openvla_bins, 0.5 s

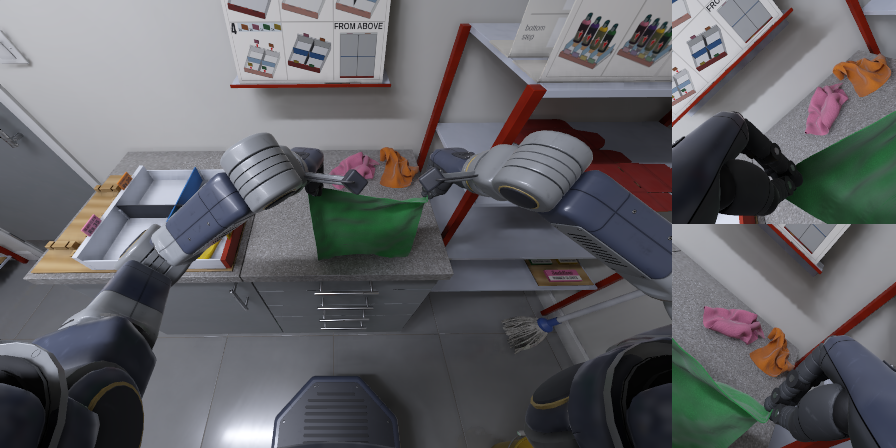R 193 -67 508, -2 44 90, -11 -90 43, 0, tips 14 42 125, 24 45 124, 7 47 126, -10 43 56, -22 42 51. L -43 -68 508, 3 43 90, -14 90 -42, 0, tips 15 -47 123, 23 -47 124, 6 -54 126, -10 -43 56, -22 -42 51. Base. Head 0 52. Camera 632, 0 -61 -79

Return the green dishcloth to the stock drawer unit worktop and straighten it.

85 124 115 128 128 128 0 128 128 128 128 128 128 128 128 128 128 128 128 128 128 128 85 125 115 127 127 129 0 128 128 128 128 128 128 128 128 128 128 128 128 128 128 128 128 128 128 128 128
